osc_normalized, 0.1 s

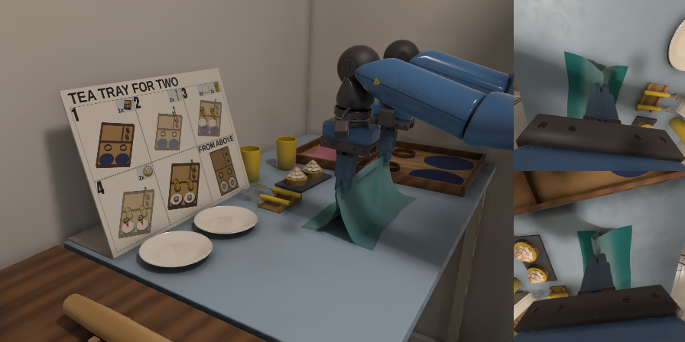R 450 -143 102, 6 -1 -100, -99 13 -6, 2. L 484 88 102, 6 -1 -100, 99 -13 6, 2. Base. Camera 278 885 411, 42 -85 -33, -90 -44 0

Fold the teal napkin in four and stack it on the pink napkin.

[0.093, 0.082, 0.059, -0.010, -0.050, -0.007, 1.00, 0.096, 0.079, 0.060, -0.004, -0.048, -0.001, 1.00, 0.000, 0.000, 0.000]
